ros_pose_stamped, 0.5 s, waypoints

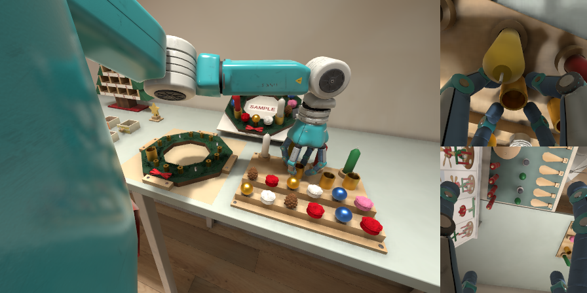R 521 -255 407, 0 0 -100, 0 100 0, 126, tips 0 -73 123, 72 0 123, 0 72 123, -72 0 123. L 496 280 30, -1 0 -100, 99 17 0, 36, tips 0 25 123, 25 0 123, 0 -24 123, -24 0 124. Base. Head 57 31. Camera 126 75 314, 47 72 -51, 83 -55 0
right_pose: {position: {x: 0.5207, y: -0.2553, z: 0.4065}, orientation: {x: 0.000, y: -1.000, z: 0.000, w: 0.000}}
right_gripper: {position: 0.1261}
right_thumb: {thumb_x: 0.0000, thumb_y: -0.0726, thumb_z: 0.1232}
right_index: {index_x: 0.0724, index_y: 0.0000, index_z: 0.1233}
right_middle: {middle_x: 0.0000, middle_y: 0.0724, middle_z: 0.1233}
right_ring: {ring_x: -0.0724, ring_y: 0.0000, ring_z: 0.1233}
left_pose: {position: {x: 0.4962, y: 0.2802, z: 0.0301}, orientation: {x: -0.645, y: -0.765, z: 0.000, w: 0.004}}
left_gripper: {position: 0.0359}
left_thumb: {thumb_x: 0.0000, thumb_y: 0.0249, thumb_z: 0.1228}
left_index: {index_x: 0.0245, index_y: 0.0000, index_z: 0.1232}
left_middle: {middle_x: 0.0000, middle_y: -0.0244, middle_z: 0.1229}
left_ring: {ring_x: -0.0243, ring_y: 0.0000, ring_z: 0.1236}
base: {forward: 0.0000, left: 0.0000, turn_left: 0.000}
head: {pan: 0.988, tilt: 0.540}

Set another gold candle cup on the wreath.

right_pose: {position: {x: 0.5202, y: -0.2559, z: 0.4061}, orientation: {x: 0.000, y: -1.000, z: 0.000, w: 0.001}}
right_thumb: {thumb_x: 0.0000, thumb_y: -0.0725, thumb_z: 0.1232}
right_index: {index_x: 0.0723, index_y: 0.0000, index_z: 0.1233}
right_middle: {middle_x: 0.0000, middle_y: 0.0723, middle_z: 0.1233}
left_pose: {position: {x: 0.4967, y: 0.2795, z: 0.0301}, orientation: {x: -0.623, y: -0.782, z: 0.001, w: 0.004}}
left_gripper: {position: 0.0109}
left_thumb: {thumb_x: 0.0000, thumb_y: 0.0173, thumb_z: 0.1228}
left_index: {index_x: 0.0157, index_y: 0.0000, index_z: 0.1233}
left_middle: {middle_x: 0.0000, middle_y: -0.0171, middle_z: 0.1229}
left_ring: {ring_x: -0.0177, ring_y: 0.0000, ring_z: 0.1230}
head: {pan: 0.987, tilt: 0.540}
